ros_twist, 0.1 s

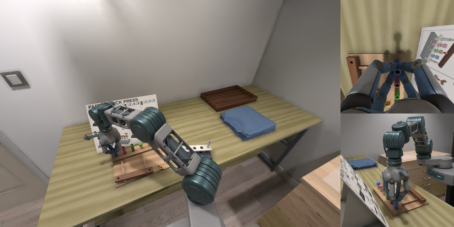R 597 284 80, 0 0 -100, 76 -65 0, 12, tips 0 -15 158, 16 0 157, 0 16 158, -15 0 157. Base. Camera 23 137 725, 75 -24 -61, -31 -95 0

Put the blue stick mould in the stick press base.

twist: {linear: {x: 0.001, y: -0.001, z: 0.156}, angular: {x: 0.00, y: 0.00, z: 0.00}}
gripper: {position: 0.000}
thumb: {thumb_x: 0.000, thumb_y: 0.000, thumb_z: 0.000}
index: {index_x: 0.000, index_y: 0.000, index_z: 0.000}
middle: {middle_x: 0.000, middle_y: 0.000, middle_z: 0.000}
ring: {ring_x: 0.000, ring_y: 0.000, ring_z: 0.000}
cmd_vel: {linear: {x: 0.000, y: 0.000}, angular: {z: 0.00}}
